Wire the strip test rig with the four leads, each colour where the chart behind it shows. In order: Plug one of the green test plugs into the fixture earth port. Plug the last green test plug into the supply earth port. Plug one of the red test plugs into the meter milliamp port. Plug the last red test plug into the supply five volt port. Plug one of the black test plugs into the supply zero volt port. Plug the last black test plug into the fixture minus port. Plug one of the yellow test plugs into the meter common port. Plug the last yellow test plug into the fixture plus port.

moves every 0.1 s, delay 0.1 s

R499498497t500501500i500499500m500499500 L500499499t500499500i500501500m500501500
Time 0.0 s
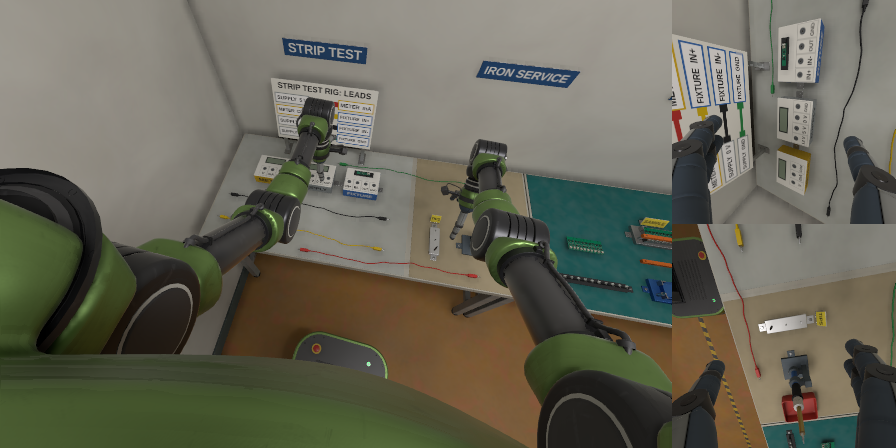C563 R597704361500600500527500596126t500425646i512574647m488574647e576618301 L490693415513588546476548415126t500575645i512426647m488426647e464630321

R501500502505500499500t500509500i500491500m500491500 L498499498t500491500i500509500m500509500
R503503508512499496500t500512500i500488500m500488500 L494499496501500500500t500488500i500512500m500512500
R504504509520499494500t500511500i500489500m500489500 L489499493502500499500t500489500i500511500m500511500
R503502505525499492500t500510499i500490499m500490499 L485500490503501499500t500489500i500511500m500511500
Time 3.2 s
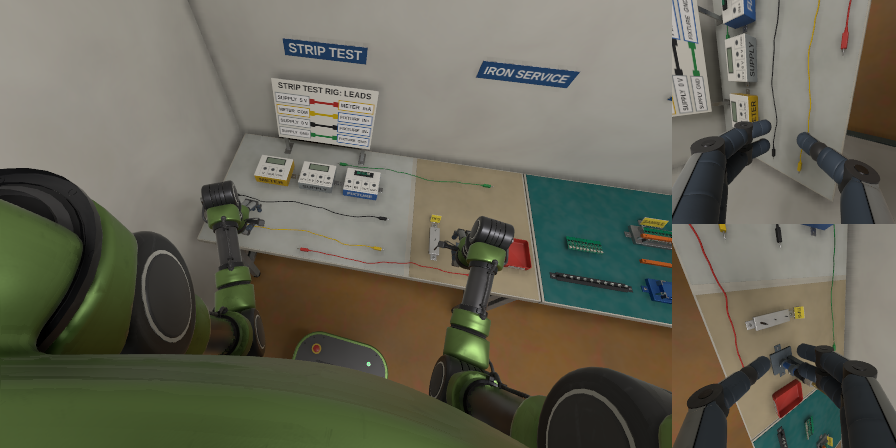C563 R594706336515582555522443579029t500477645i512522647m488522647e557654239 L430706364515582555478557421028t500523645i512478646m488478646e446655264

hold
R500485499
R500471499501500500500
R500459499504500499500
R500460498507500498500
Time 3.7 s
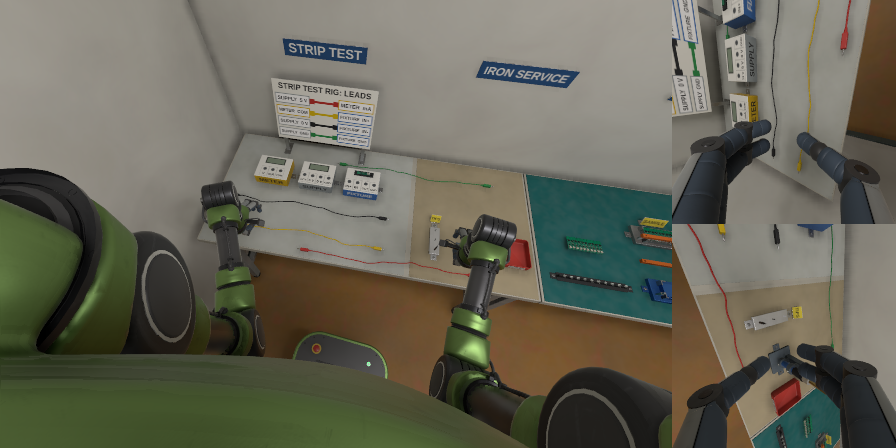C563 R594702336515582555522443579029t500477645i512522647m488522647e557654239 L430706364515582555478557421028t500523645i512478646m488478646e446655264

R500472498
R500485498504500499500
hold
R500499500
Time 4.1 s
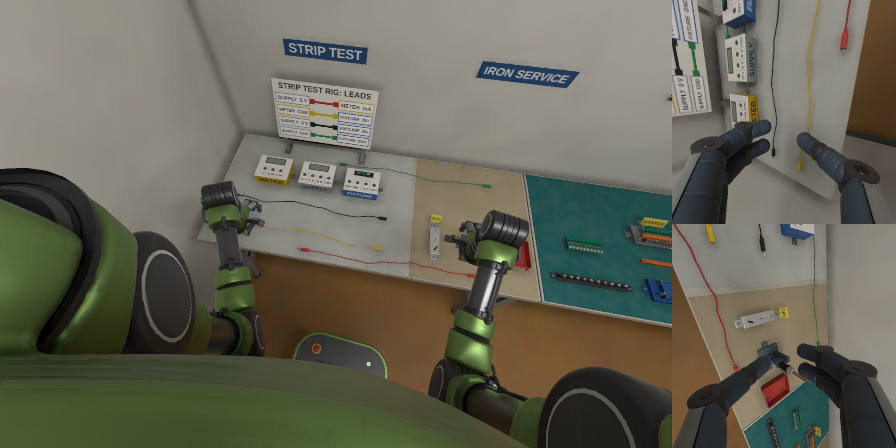C563 R594691336517578560521438576029t500477645i512522647m488522647e556655238 L430706364515582555478557421028t500523645i512478646m488478646e446655264

hold
hold
hold
B502499500
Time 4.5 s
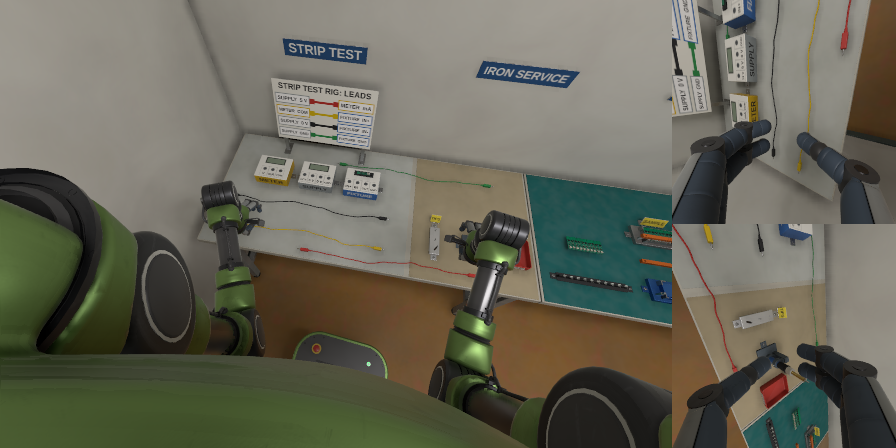C563 R594691336517578560521437575029t500477645i512522647m488522647e556654237 L430706364515582555478557421028t500523645i512478646m488478646e446655264

B507496501
B515491502
B523485503
B531480503
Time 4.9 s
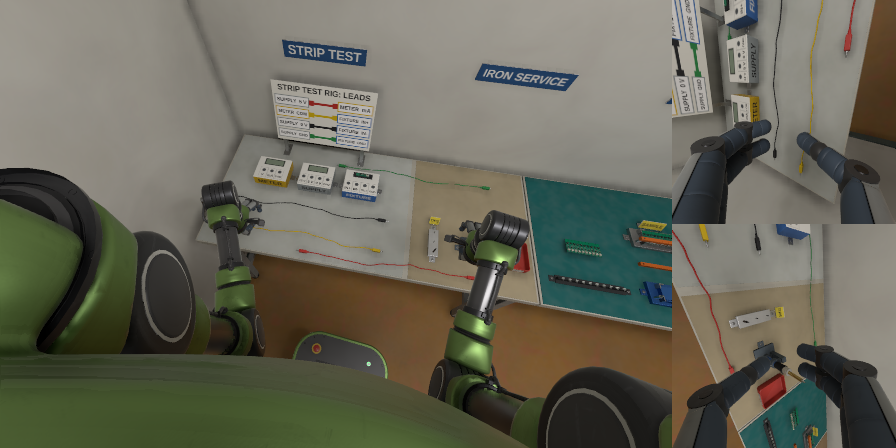C562 R595690337517578561520437575029t500477645i512522647m488522647e557655238 L430706365516582555478557421028t500523645i512478646m488478646e447655265

B538476504
B544472505
B549469506
B553467506
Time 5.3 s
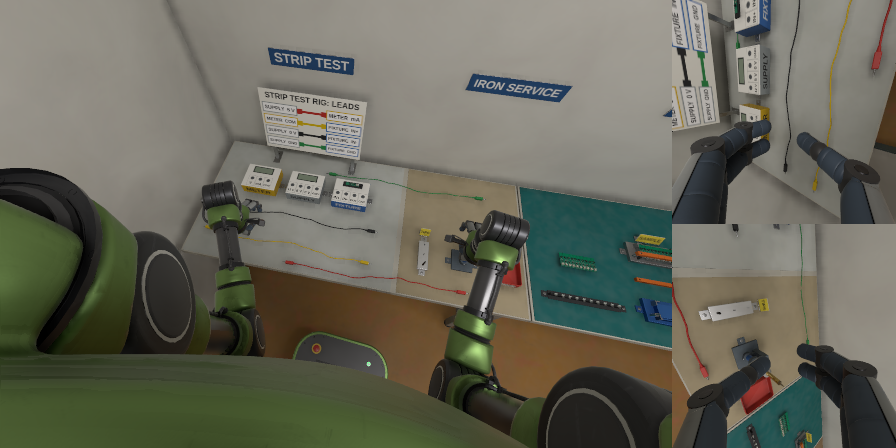C563 R595691336517578561521437575029t500477645i512522647m488522647e554655236 L430706364515582555478557421028t500523645i512478646m488478646e444655262

B556465507
B559463507
B560462507
B561462507
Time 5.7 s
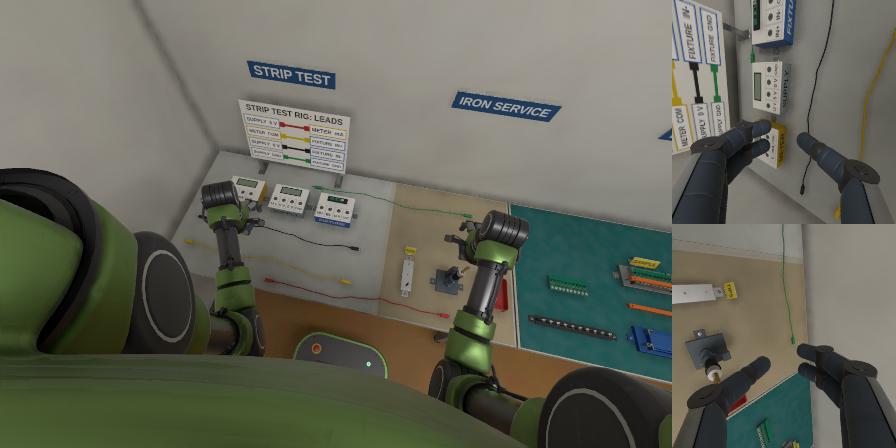C563 R595691336517578560521437575029t500477645i512522647m488522647e554655235 L430706364515582555478557421028t500523645i512478646m488478646e444655262

B560463507
B558464506
B554466506
B550468506
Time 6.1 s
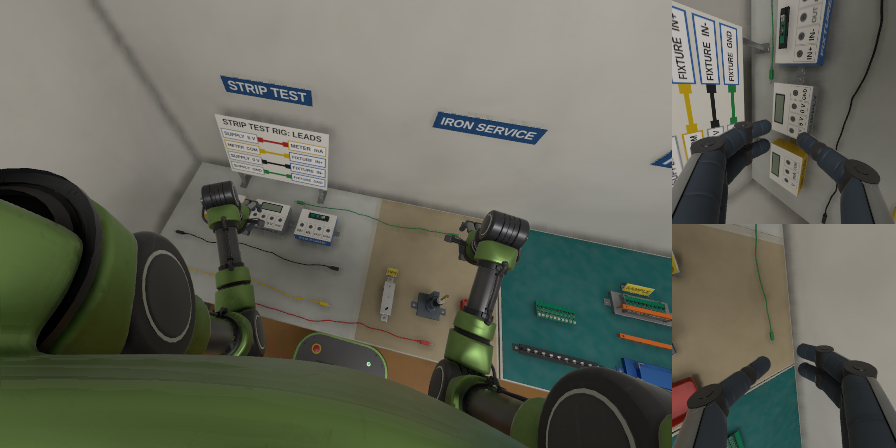C563 R594691336517578560521437575029t500477645i512522647m488522647e553654234 L429706364515582555478557421028t500523645i512478646m488478646e443655261

B545471506
B540475505
B533479504
B526484502
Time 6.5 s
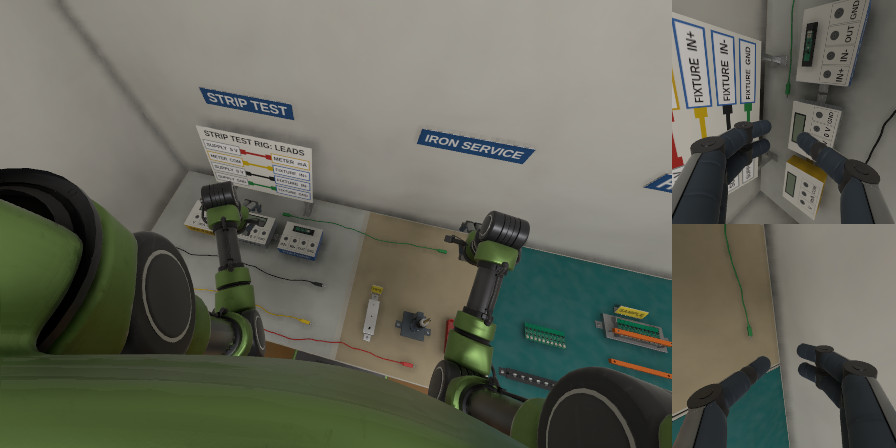C563 R594691335517578560521437575029t500477645i512522647m488522647e554654235 L429706363515582555478557421028t500523645i512478646m488478646e444655261

B518488502
B510494501
hold
hold
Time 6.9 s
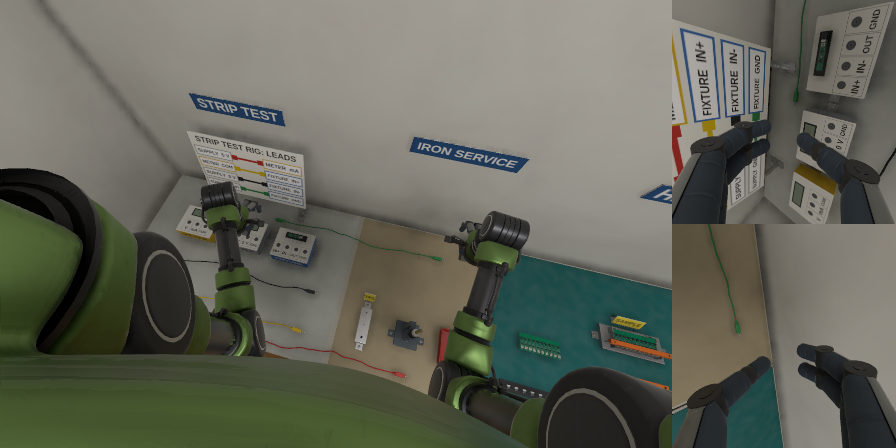C563 R594691335516578560521437575029t500477645i512522647m488522647e555654236 L429706363515582555478557421028t500523645i512478646m488478646e445655262

hold
hold
hold
hold
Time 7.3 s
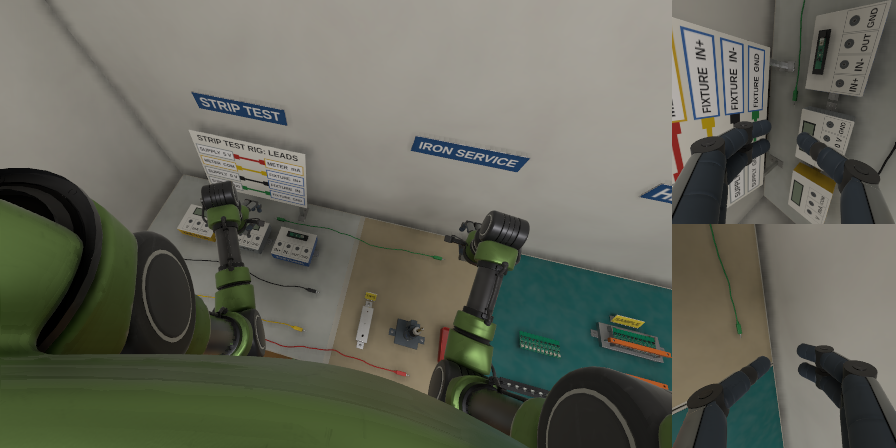C563 R595691336517578561521437575029t500477645i512522647m488522647e557655238 L430706364515582555478557421028t500523645i512478646m488478646e447655264

hold
hold
hold
hold
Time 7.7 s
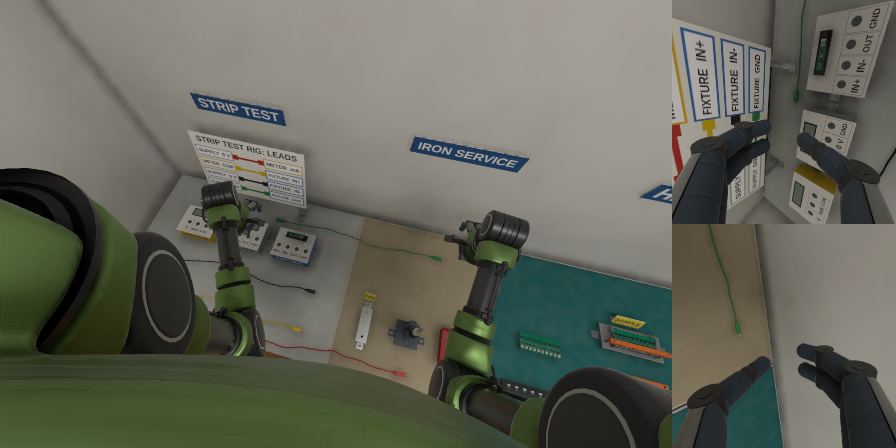C563 R594691336517578560521437575029t500477645i512522647m488522647e556654237 L429706364515582555478557421028t500523645i512478646m488478646e446655263

hold
hold
hold
R500503499e500504500 L500503499e500504500
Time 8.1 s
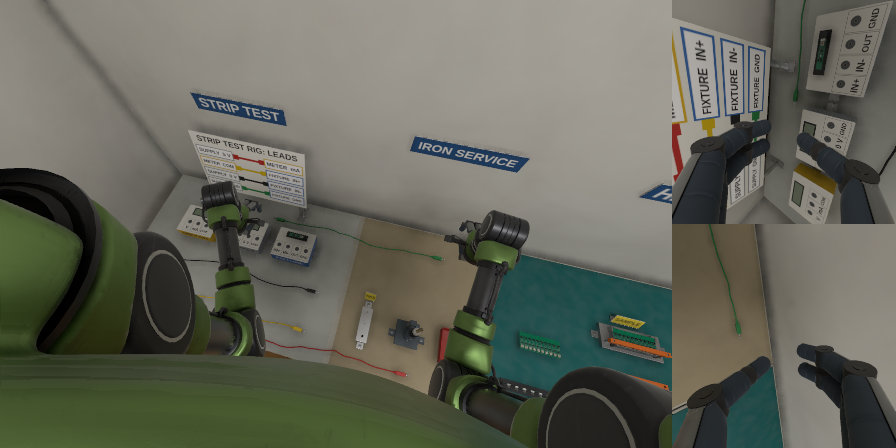C563 R594691336517578560521437575029t500477645i512522647m488522647e556655237 L430706364515582555478557421028t500523645i512478646m488478646e446655264

R500509499e500510500 L500509499e500510500
R500518498e500518500 L500518498e500518500
R500526499e500523500 L500526499e500523500
R500530499e500526500 L500530499e500526500
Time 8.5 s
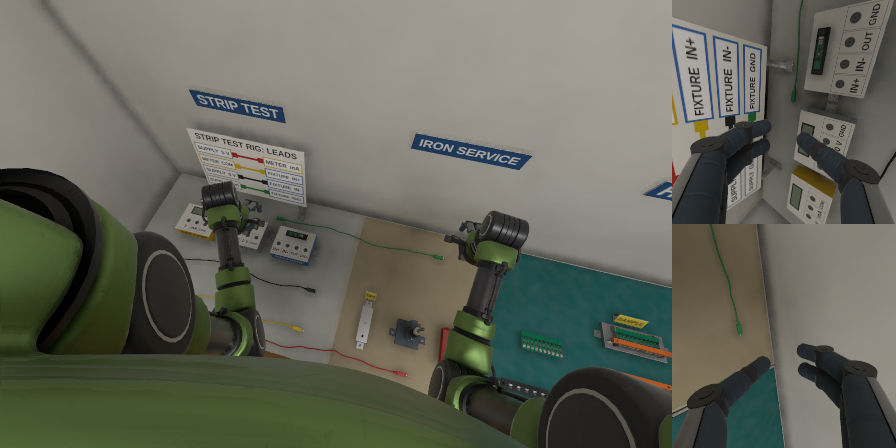C563 R594691336517578561521437575029t500477645i512522647m488522647e556653237 L430706364515582555478557421028t500523645i512478646m488478646e446654264

R500530499e500526500 L500529499e500526500
R500527499e500526500 L500526499e500526500
R500526499e500526500 L500526499e500526500
R500526499e500526500 L500526499e500526501
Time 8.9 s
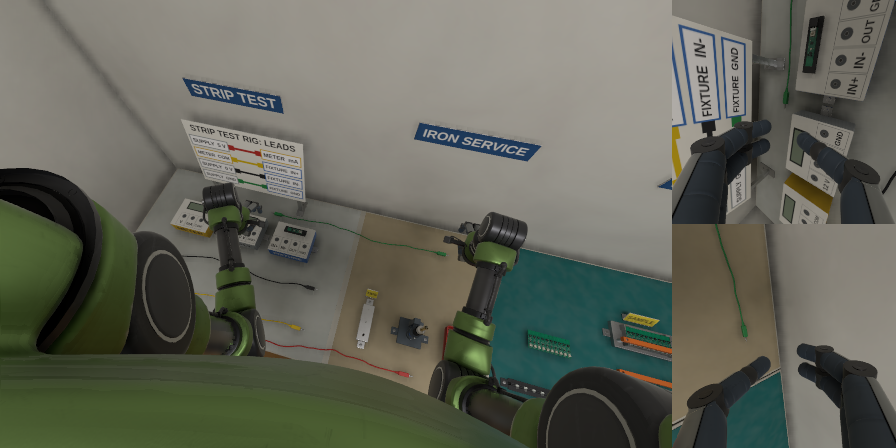C563 R594693336517578560521437575029t500477645i512522647m488522647e556653237 L430707364515582555478557421028t500523645i512478646m488478646e446654263

R500525499e500526500 L500525499e500526501
R500524499e500526501 L500524499e500526501
R500523499e500526501 L500523499e500526501
R500519499e501526501 L500520499e500526501
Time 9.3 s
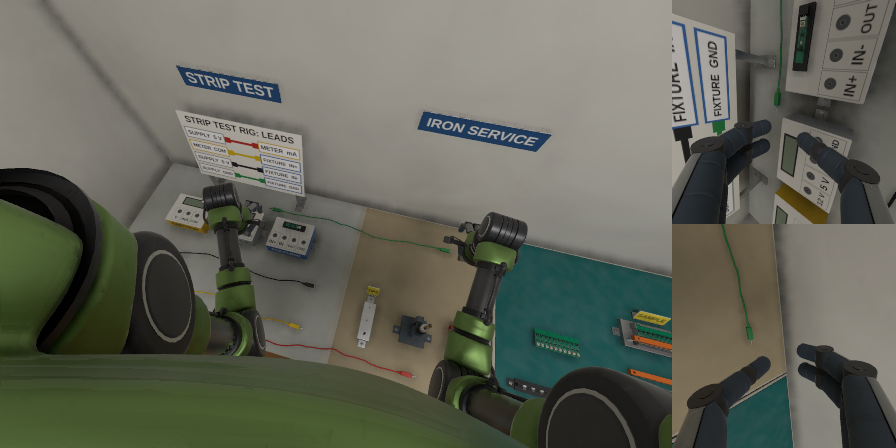C563 R594693336517578560521437575029t500477645i512522647m488522647e556653237 L430707364515582555478557421028t500523645i512478646m488478646e446654264

R500513499e501519502 L500512499e500519501
R500505499
hold
hold
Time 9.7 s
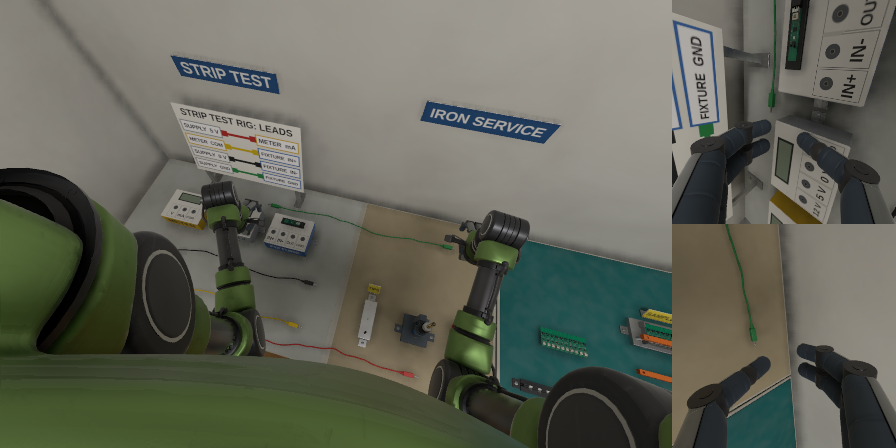C563 R594691336517578560521437575029t500477645i512522647m488522647e556654237 L430705364515582555478557421028t500523645i512478646m488478646e446655263

hold
R500502500
R501513503496500501500
R503526508492500502500
R505543513486500504500
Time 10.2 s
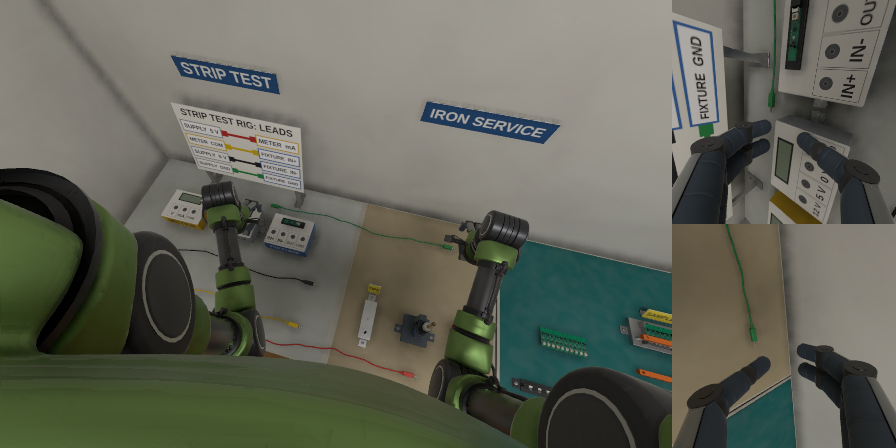C563 R594692336517578560521438576029t500477645i512522647m488522647e557654238 L430706364515582555478557421028t500523645i512478646m488478646e446655264

R506554515483500505500
R505555513481500505500
R504549509482499504500
R502537505485499504500
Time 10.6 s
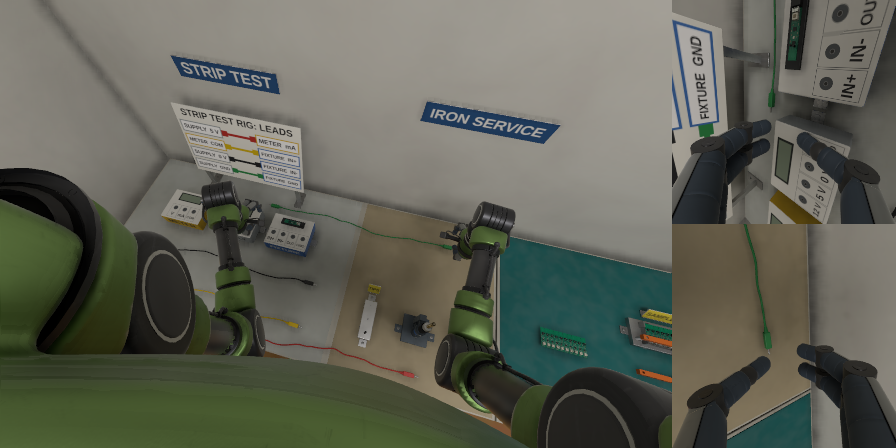C563 R596709341512589544524454586029t500477645i512522647m488522647e562652251 L430706364515582555478557421028t500523645i512478646m488478646e446655264

R500526502489500503500
R500514500
R500506499
R500502499499500500500
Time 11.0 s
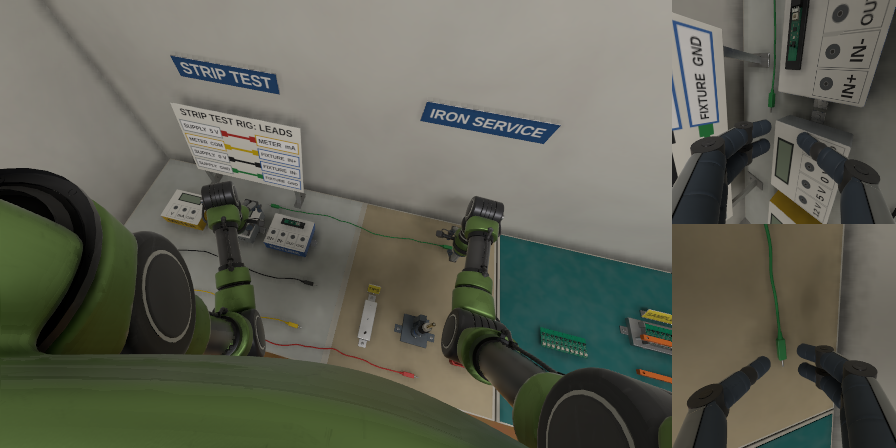C563 R597720342508595530525469592029t500477645i512522647m488522647e565649261 L430706364515582555478557421028t500523645i512478646m488478646e446655263

hold
hold
hold
R500506502492500501500
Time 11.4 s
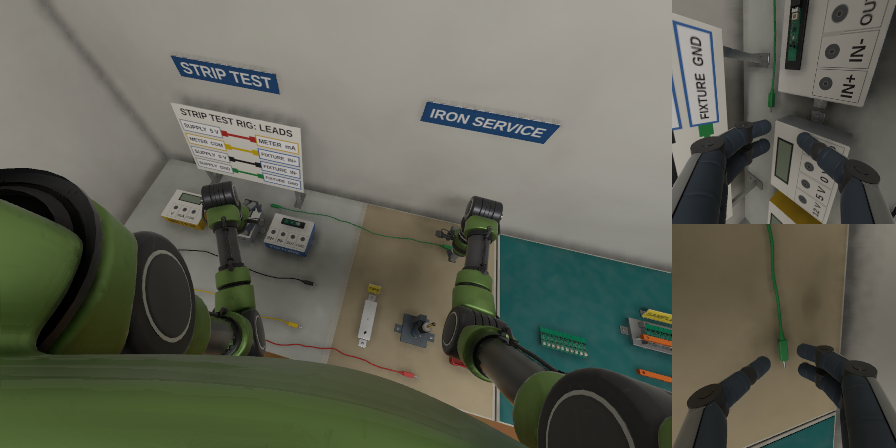C563 R597721342508595529525469592029t500477645i512522647m488522647e566648262 L430706364515582555478557421028t500523645i512478646m488478646e446655263

R500513504485500502500
R501517506480500502500
R501517505481501502500
R500514503486501501500
